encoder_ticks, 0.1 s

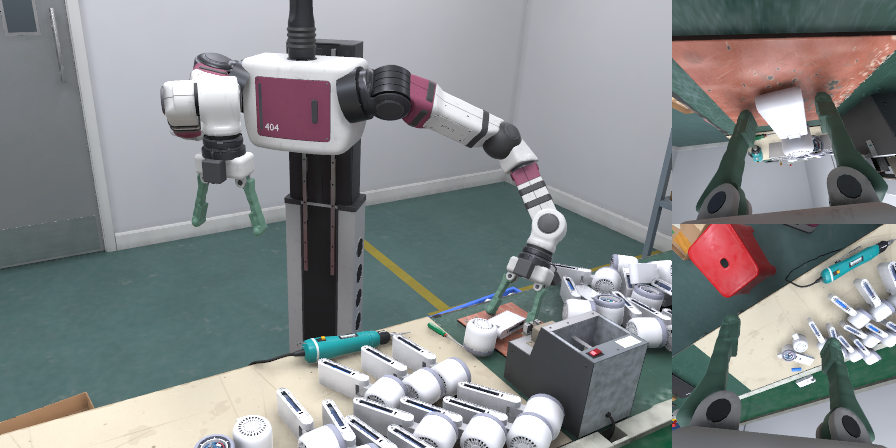R joints 86 -5 36 -164 115 -150, 525 56 310, 0 0 -100, 0 100 0, 100. L joints -40 60 67 -48 45 75, 195 527 28, 49 -25 -84, 45 89 0, 74. Torso joints 761. Camera 1345 525 710, -87 -30 -40, -32 95 1
3031,1989,2457,183,3358,342,100,1594,2731,2808,1501,2555,2905,74,761

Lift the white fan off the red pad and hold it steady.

3035,1989,2451,184,3356,342,88,1599,2730,2810,1494,2553,2913,34,761
